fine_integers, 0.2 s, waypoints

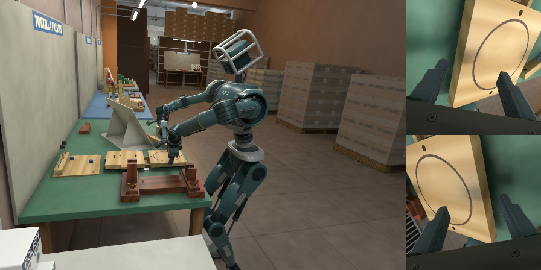R 407 -112 882, 0 58 -82, 1 -82 -58, 65. L 406 97 884, 0 -59 -81, 0 -81 59, 65. Base. Camera 645 1332 1387, -30 -91 -29, -95 29 8
40667,-11237,88160,-25247,-83,-72,6461,40639,9729,88390,25159,-14,67,6467,0,0,0

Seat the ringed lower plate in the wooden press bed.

40664,-11225,88175,-25244,-86,-75,6461,40624,9587,88104,25150,-2,114,6467,-3,-3,3
